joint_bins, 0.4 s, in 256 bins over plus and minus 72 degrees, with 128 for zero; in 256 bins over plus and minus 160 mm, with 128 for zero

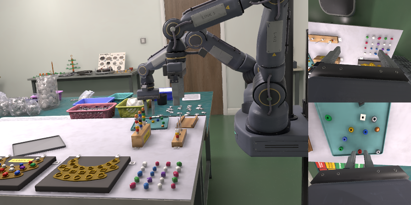R joints -26 63 -51 69 27 62 65, 596 -207 897, 0 0 -100, 99 15 0, 23. L joints -6 0 -14 105 -21 73 -2, 363 330 1079, 0 0 -100, 0 100 0, 110. Torso joints 525. Base. Camera 208 1390 1297, 22 -95 -21, -98 -20 -8

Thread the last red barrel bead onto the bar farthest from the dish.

129 130 129 128 129 126 128 53 128 128 128 128 128 128 128 255 128 128 128 128
